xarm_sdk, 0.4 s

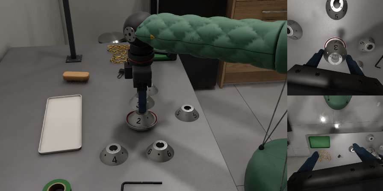R 613 -192 315, 0 0 -100, 0 100 0, 110. L 869 111 82, 1 0 -100, 21 98 0, 74. Camera 1054 803 556, -22 -81 -54, -96 27 -1
right.set_servo_cartesian([613.0, -192.4, 314.8, 180.0, -0.2, 180.0])
right.set_gripper_position(850)
left.set_servo_cartesian([869.0, 110.6, 81.8, 179.9, 0.3, 167.9])
left.set_gripper_position(569)

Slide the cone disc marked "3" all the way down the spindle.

right.set_servo_cartesian([612.3, -192.3, 315.0, 180.0, -0.1, 180.0])
left.set_servo_cartesian([869.4, 111.8, 75.0, 180.0, 0.2, 167.9])
left.set_gripper_position(555)
